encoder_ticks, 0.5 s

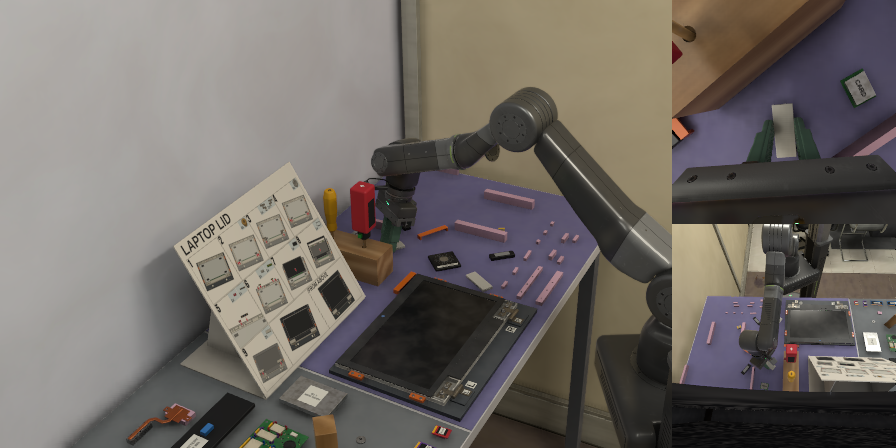R joints -54 59 51 15 64 -68, 471 552 17, -12 23 -97, 89 45 0, 25. Torso joints 428. Base. Camera -1283 527 1142, 85 7 -52, 4 -100 -7
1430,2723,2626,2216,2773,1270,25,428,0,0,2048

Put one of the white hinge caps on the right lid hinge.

1424,2650,2685,2217,2791,1247,19,428,0,0,2048
